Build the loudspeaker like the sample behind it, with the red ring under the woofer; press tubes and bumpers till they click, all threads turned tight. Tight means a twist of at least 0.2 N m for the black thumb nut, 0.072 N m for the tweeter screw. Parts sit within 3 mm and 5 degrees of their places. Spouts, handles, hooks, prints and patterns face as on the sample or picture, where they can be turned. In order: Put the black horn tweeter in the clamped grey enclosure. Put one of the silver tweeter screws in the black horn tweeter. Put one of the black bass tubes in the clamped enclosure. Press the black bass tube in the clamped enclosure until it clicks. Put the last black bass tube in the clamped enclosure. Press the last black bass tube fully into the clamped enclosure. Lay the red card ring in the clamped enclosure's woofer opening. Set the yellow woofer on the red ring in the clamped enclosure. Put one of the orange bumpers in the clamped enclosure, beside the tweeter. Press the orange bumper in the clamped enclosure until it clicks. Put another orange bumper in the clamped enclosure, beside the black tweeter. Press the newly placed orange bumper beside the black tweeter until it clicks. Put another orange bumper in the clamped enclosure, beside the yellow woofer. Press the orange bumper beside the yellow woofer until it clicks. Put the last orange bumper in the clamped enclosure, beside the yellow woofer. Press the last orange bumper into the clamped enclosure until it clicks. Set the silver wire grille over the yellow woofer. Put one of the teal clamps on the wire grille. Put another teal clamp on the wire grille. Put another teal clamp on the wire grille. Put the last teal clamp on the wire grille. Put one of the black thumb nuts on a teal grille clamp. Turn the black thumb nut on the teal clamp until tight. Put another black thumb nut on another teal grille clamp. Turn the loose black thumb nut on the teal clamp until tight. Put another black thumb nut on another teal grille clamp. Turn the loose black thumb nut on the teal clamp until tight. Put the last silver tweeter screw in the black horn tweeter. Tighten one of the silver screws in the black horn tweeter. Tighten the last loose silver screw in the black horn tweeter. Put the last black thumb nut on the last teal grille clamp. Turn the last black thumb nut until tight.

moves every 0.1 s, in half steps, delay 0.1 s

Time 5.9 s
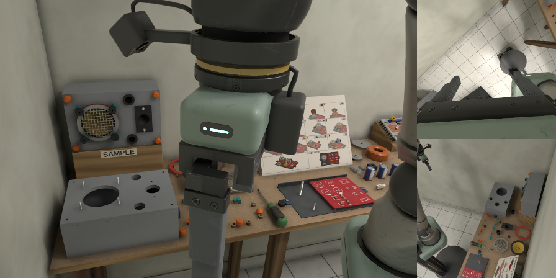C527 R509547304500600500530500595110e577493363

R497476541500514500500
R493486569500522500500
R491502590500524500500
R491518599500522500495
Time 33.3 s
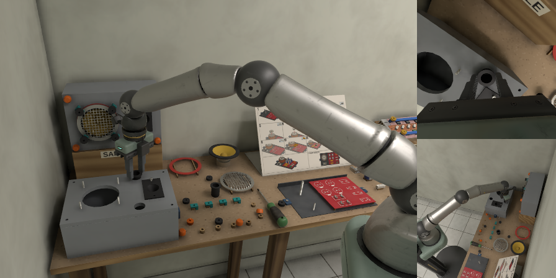C527 R450635454495600503556500583036e530547416

R501508501
hold
R501500499
hold
R501500499500500500510
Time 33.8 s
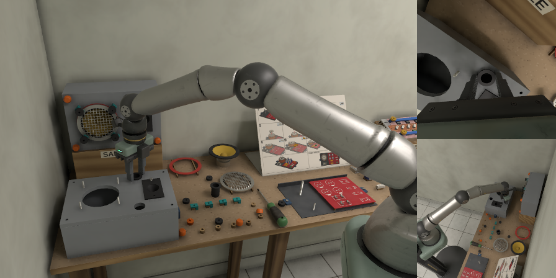C527 R449636454495600503556500583036e530548416

R501500499500500500508
hold
hold
R499498501
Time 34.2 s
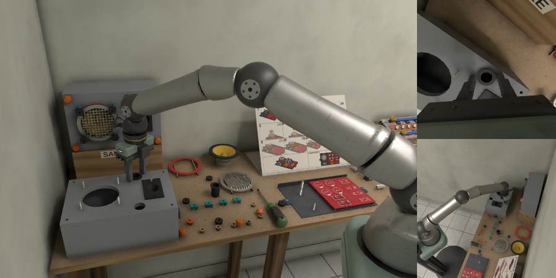C527 R450636454495600503556500583044e530548416

R496496504
R493494507
R490492507
R491494505
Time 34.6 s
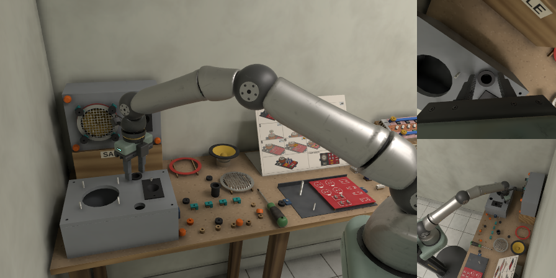C527 R448635455495600503556500583044e529550417

hold
hold
hold
R500500500500500500475
hold
